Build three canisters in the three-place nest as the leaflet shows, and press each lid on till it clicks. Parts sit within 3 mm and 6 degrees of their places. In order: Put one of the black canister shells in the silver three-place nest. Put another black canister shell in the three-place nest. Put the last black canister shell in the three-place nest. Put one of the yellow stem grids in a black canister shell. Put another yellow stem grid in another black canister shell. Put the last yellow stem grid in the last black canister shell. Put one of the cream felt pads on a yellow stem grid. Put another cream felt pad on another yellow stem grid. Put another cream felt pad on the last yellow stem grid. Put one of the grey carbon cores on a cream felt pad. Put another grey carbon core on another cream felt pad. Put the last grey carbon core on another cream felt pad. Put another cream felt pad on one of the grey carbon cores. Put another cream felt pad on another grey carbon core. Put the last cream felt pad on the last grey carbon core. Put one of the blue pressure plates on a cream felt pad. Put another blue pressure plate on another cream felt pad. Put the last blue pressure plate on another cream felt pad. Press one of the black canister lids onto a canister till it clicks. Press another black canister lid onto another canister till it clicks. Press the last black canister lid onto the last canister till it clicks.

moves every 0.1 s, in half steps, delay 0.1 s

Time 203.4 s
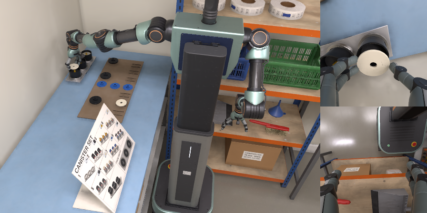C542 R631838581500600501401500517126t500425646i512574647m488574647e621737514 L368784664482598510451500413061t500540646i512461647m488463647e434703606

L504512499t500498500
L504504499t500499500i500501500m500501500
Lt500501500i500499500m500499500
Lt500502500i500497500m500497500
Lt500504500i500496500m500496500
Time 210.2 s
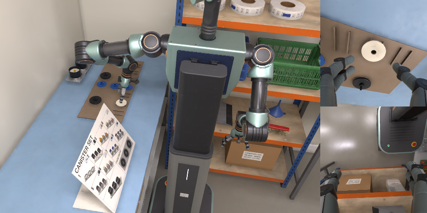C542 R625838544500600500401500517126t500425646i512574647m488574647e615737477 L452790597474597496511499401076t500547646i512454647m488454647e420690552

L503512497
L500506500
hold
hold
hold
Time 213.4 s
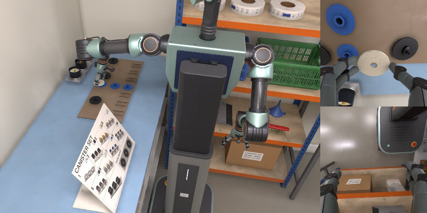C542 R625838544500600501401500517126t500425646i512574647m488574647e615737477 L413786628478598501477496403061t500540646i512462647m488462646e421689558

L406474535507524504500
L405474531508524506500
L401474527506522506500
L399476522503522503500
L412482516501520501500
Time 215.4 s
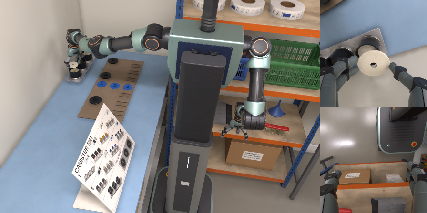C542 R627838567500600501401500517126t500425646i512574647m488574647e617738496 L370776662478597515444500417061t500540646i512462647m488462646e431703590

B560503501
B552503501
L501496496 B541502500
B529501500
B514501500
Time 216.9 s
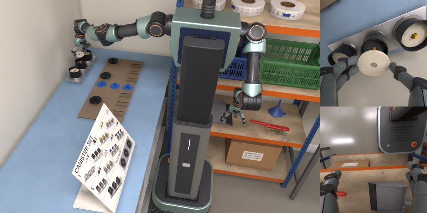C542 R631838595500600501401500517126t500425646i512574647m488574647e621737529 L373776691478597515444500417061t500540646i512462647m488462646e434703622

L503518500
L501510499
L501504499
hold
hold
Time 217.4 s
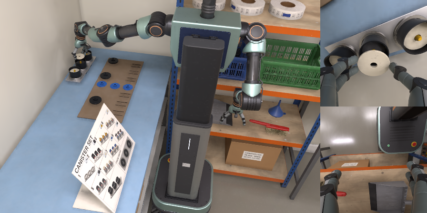C542 R631838596500600500401500517126t500425646i512574647m488574647e621737528 L373780691478597515444500417061t500540646i512462647m488462646e436705624

hold
L503498497
hold
L501506499
L501514499
L501520496
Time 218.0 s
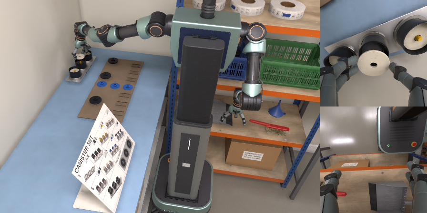C542 R631838595500600501401500517126t500425646i512574647m488574647e621737528 L373780691478597515444500417061t500540646i512462647m488462646e436705624

L501522499
L503520497
L503510500
L501504499t500499500i500501500
Lt500501500i500499500m500499500
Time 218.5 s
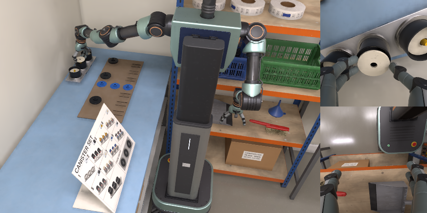C542 R631838595500600501401500517126t500425646i512574647m488574647e621737528 L373786691478597514444500417061t500540646i512462647m488462646e439708627

Lt500502500i500498500m500497500
L503496497t500504500i500496500m500496500
Lt500505500i500495500m500495500
Lt500506500i500494500m500494500
hold
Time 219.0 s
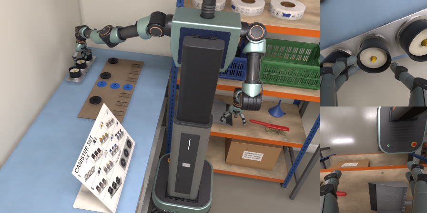C542 R631838595500600501401500517126t500425646i512574647m488574647e621737528 L373786691478597514444500417068t500543646i512458647m488459646e439708627

L501496499
hold
hold
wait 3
L503496497
hold
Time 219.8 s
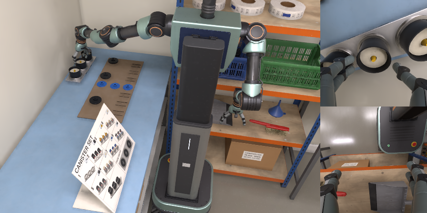C542 R631838595500600501401500517126t500425646i512574647m488574647e621737528 L373786691478597515444500417076t500547646i512454647m488454646e439708627

hold
hold
L501490499
L501482499
L503478497
L503478497
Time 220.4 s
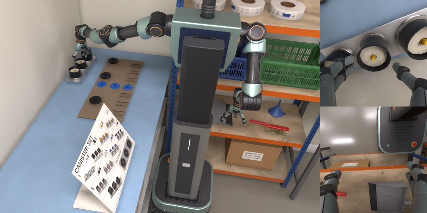C542 R631838595500600500401500517126t500425646i512574647m488574647e621737528 L373784691478597515444500417076t500547646i512454647m488454646e438707626

hold
L503492497
hold
hold
L501498499
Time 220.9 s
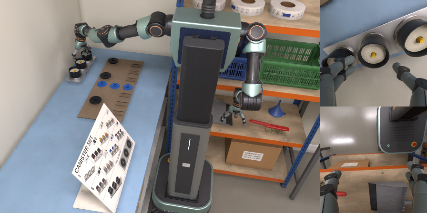C542 R631838595500600501401500517126t500425646i512574647m488574647e621737528 L373782691478597515444500417076t500547646i512454647m488454646e437706624

Lt500504501i500496501m500495501
Lt500513502i500486502m500486502
Lt500520501i500478501m500482502
Lt500523499i500477499m500477499
Li500484498
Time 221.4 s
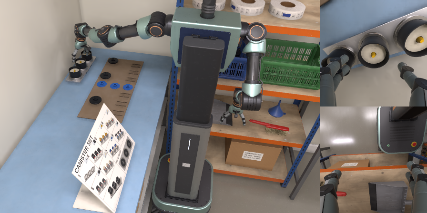C542 R631838595500600501401500517126t500425646i512574647m488574647e621737528 L373782691478597515444500417100t500559648i512442649m488442648e437706624

Lt500509498
hold
hold
L510496496500496500500t500496500i500504500m500504500
L521498496500492500500t500488500i500512500m500512500
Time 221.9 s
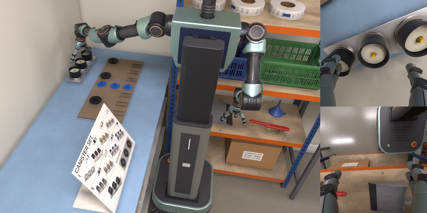C542 R631838595500600501401500517126t500425646i512574647m488574647e621737528 L373782691478597515444500417126t500575646i512426647m488427647e437706624

L531500492500490500500t500488500m500512500
L541500491503488500500t500490499i500510499m500511499
L551502487503484500500t500493499i500510499m500511499
L560502484503480500500t500494500i500511500m500512500
L565504481503476500500t500495500i500512500m500513500
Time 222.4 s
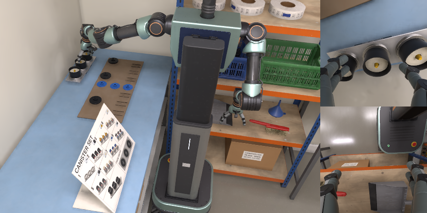C542 R631838595500600501401500517126t500425646i512574647m488574647e621737529 L383783689476596513455501411099t500559645i512443646m488445646e433703615

L570506477501474499500t500494500i500512498m500513495
L571506476500474497500t500492500i500512494m500512491
L570504474500474497500t500492500i500513488m500514485
L566504473497474494500t500491499i500513486m500512488
L560504473493474493500t500491495i500511490m500511493
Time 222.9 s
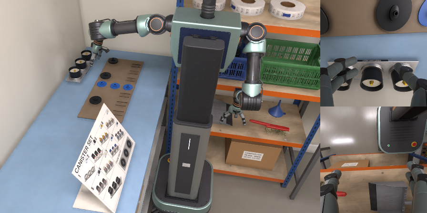C542 R631838595500600501401500517126t500425646i512574647m488574647e621737528 L401785683474596508476502403068t500550646i512463638m488466635e428691610

L558504471493474493500t500490492i500510495m500508498
L558504471493474496500t500490488i500503498
L559506468493474498500t500488488i500505499
L557506467494474500500t500490492
L559506463496474501500t500492496
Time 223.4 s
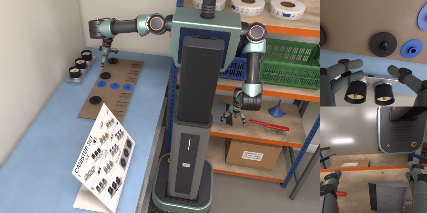C542 R631838595500600501401500517126t500425646i512574647m488574647e621737529 L417787675477597496500496400041t500532632i512474631m488476631e427689610

L559506463497474503500t500494499
L560506459499474504500t500505503m500502499
L559506457500474506500t500498500m500501500
L557506456503476509500
L557508453506476509500t500495498
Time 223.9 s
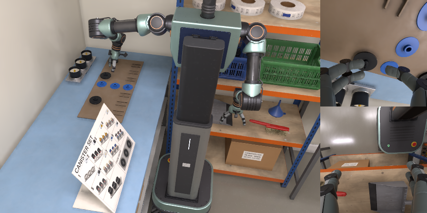C542 R631838595500600501401500517126t500425646i512574647m488574647e621737528 L432789665475596490524496403035t500528631i512476630m488477631e427688609

L556508451508476509500
L556508449511476509500
L556510446513478507500
L552510447511478506500
L548510448507478504500
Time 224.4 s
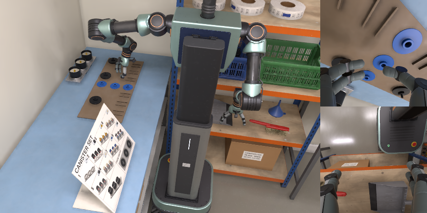C542 R631838595500600501401500517126t500425646i512574647m488574647e621737528 L445792653470595492541506409031t500525629i512476630m488477631e426688606

L543508450503478503500
L535508455501480501500
L529508461501484501500
L522508471500488503500
L516508479499492501500
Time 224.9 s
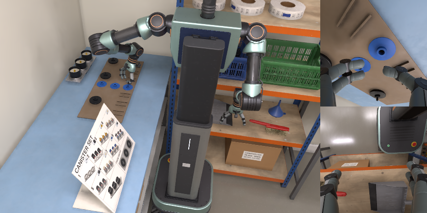C542 R631838595500600501401500517126t500425646i512574647m488574647e621737528 L455795641469594490557511419031t500525629i512476630m488477631e430701593

L510506487
L504500496500498500500
hold
hold
hold
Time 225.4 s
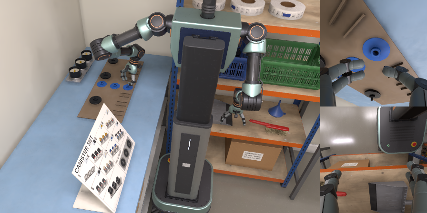C542 R631838595500600501401500517126t500425646i512574647m488574647e621737528 L457796638469594489561511421031t500525629i512476630m488477631e432706588

hold
L500500500
L500502500
L500500500
hold
hold
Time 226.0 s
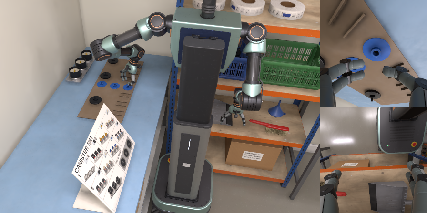C542 R631838595500600501401500517126t500425646i512574647m488574647e621737528 L457796638469594489561511421031t500525629i512476630m488477631e432706588

hold
L501512499
L501528499
L501538499
L503538500
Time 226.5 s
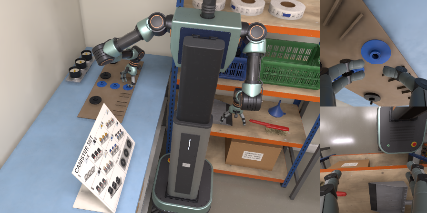C542 R631838595500600501401500517126t500425646i512574647m488574647e621737528 L457800638469594488561510421031t500525629i512476630m488477631e435711585

L503530500
L503520500
hold
hold
L500502500t500498501i500504500m500504500
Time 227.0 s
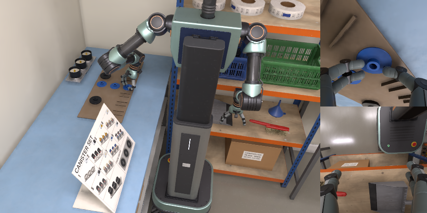C542 R631838595500600501401500517126t500425646i512574647m488574647e621737528 L457806638469594489561510421031t500524629i512476630m488477631e443721579

Lt500497501i500505500m500505500
Lm500505500
Lt500497501i500505501m500505500
Li500499501m500505500
Lt500497500i500499500m500505500
Lt500497500m500505500
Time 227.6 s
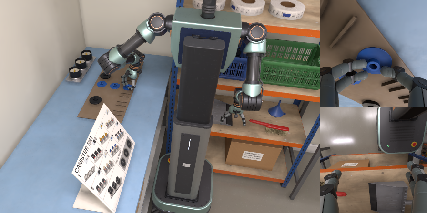C542 R631838595500600501401500517126t500425646i512574647m488574647e621737529 L457806638469594489561511421022t500520629i512480630m488484631e443721579

Lt500496500m500505500
Lm500505500
Lt500497501m500505500
Lt500502501m500505500
Lm500505500
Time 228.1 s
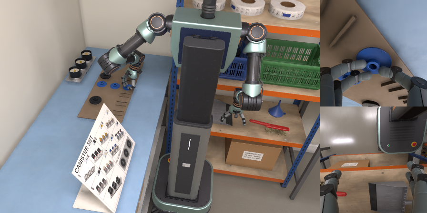C542 R631838595500600501401500517126t500425646i512574647m488574647e621737529 L457806638469594489561511421015t500516629i512479630m488491631e443721579

Lt500500499i500501500m500501499
Lt500498499i500502500
L500500500t500497499i500502500m500500499
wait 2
L500484503500502500500
L498468510
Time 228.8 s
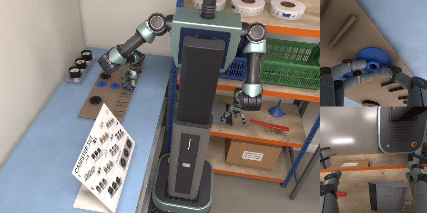C542 R631838595500600501401500517126t500425646i512574647m488574647e621737528 L457806638469594489561511421012t500516629i512480630m488494630e443721579

L497454531500506500500i500503500
L493448551499512501500i500503499
L487442571499516501500t500499500
L482438582500518500500t500498500
L476434587500520500500
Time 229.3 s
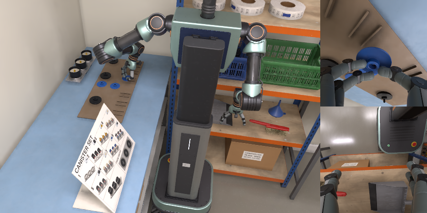C542 R631838595500600501401500517126t500425646i512574647m488574647e621737528 L454793651467594492552511415012t500516629i512480630m488494630e435713590

L472438586500522500500
L465436587501524501500
L459436584501524501500
L455438580500524500500
L452438580500524500500
